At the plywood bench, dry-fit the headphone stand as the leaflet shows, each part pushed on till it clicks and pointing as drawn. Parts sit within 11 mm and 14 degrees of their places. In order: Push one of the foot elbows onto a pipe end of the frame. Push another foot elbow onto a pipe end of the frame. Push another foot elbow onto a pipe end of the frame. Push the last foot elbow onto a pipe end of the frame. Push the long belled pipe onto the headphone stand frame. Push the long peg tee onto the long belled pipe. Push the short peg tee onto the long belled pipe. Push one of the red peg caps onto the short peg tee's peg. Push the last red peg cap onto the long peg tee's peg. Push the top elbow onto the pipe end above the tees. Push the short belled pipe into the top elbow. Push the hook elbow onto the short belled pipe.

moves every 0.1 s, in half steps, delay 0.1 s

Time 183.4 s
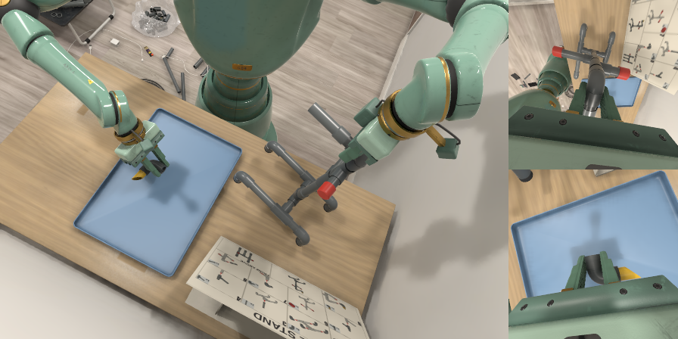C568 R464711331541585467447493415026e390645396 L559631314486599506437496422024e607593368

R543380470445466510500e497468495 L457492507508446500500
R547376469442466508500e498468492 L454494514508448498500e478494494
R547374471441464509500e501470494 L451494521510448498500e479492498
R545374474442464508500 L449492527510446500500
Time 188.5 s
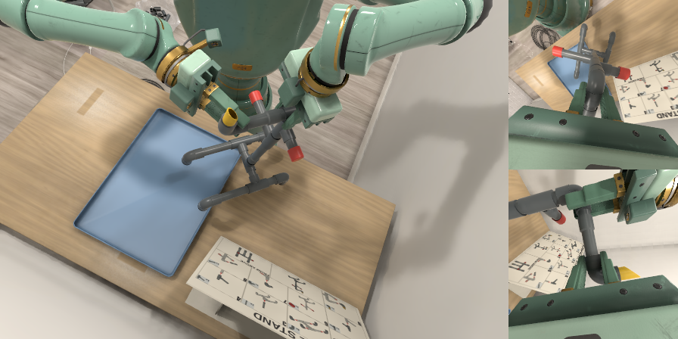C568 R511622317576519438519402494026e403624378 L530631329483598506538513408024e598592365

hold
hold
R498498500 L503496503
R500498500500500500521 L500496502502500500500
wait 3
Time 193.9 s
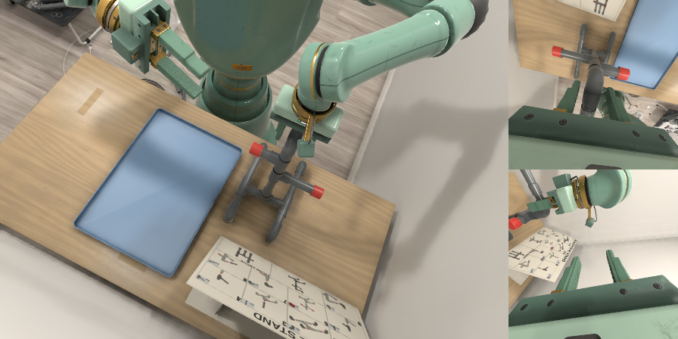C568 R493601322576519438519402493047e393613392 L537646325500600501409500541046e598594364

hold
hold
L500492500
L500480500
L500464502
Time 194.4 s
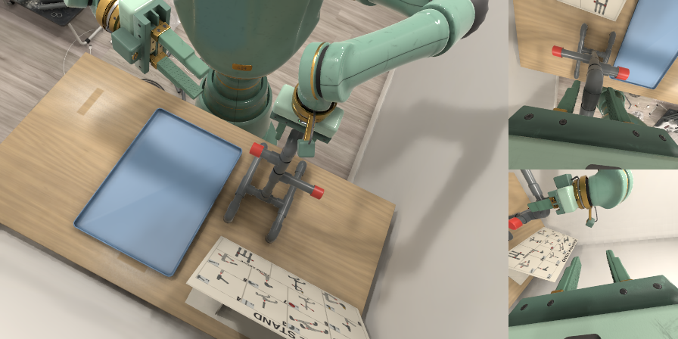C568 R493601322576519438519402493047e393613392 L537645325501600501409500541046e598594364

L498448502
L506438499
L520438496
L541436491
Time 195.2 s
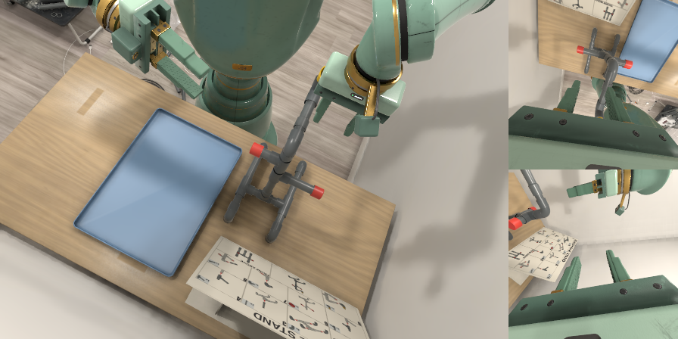C568 R494601322576519438519402494047e393613392 L551619321500600501409500541046e598582372

R498500500 L516482497
L504496501
hold
hold
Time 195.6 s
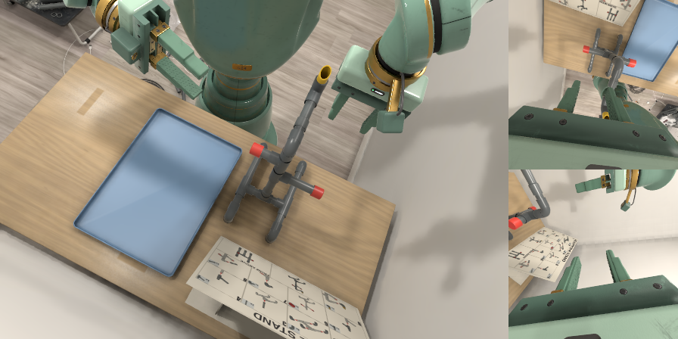C568 R493601322576519438519402493047e393613392 L554616320500600501409500541046e598580374

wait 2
L498500500
hold
L500500500
hold
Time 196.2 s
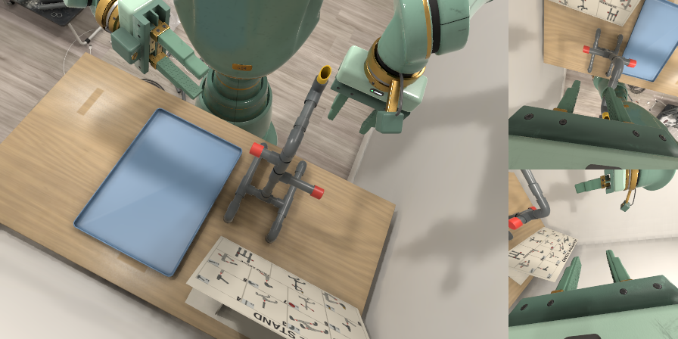C568 R493601322576519438519402493047e393613392 L554616320501600501409500541046e598580374

hold
hold
hold
hold
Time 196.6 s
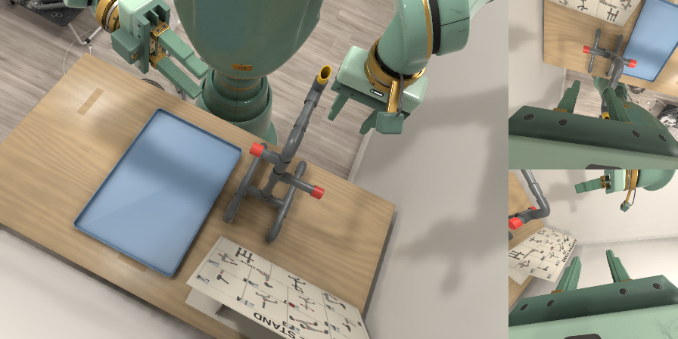C568 R493601322576519438519402493047e393613392 L554616320501600501409500541046e598580374

hold
hold
hold
hold
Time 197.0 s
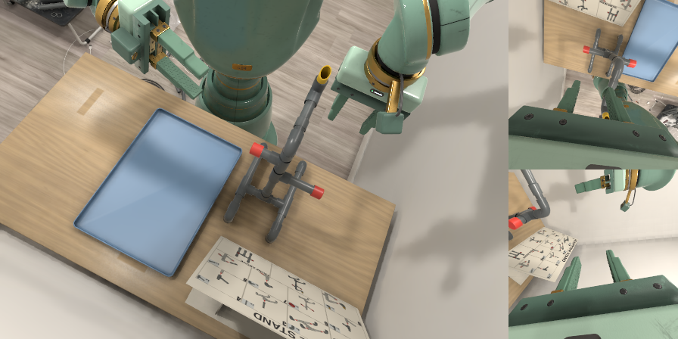C568 R493601322576519438519402493047e393613392 L554616320501600501409500541046e598580374

done
